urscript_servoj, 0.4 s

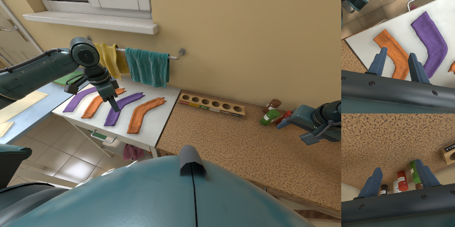R joints 75 88 -77 129 -111 83 -104, 379 -395 917, 28 -18 -94, 55 83 0, 66. L joints 71 64 -63 117 87 -102 5, 400 288 934, 1 0 -100, 71 70 0, 43. Torso joints 348. Base. Camera 106 11 1272, 64 9 -76, 14 -99 0
servoj([1.3066, 1.5365, -1.3414, 2.2526, -1.9337, 1.4569, -1.8185]) # right
rq_move(102) # right
servoj([1.2315, 1.1220, -1.1013, 2.0362, 1.5104, -1.7735, 0.0836]) # left
rq_move(155) # left
set_torso([0.348])
set_base([0.000, 0.000, 0.0000])

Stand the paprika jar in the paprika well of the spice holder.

servoj([1.2824, 1.4721, -1.3370, 2.0273, -1.9714, 1.3704, -1.9767]) # right
rq_move(109) # right
set_base([0.000, 0.000, -0.0005])
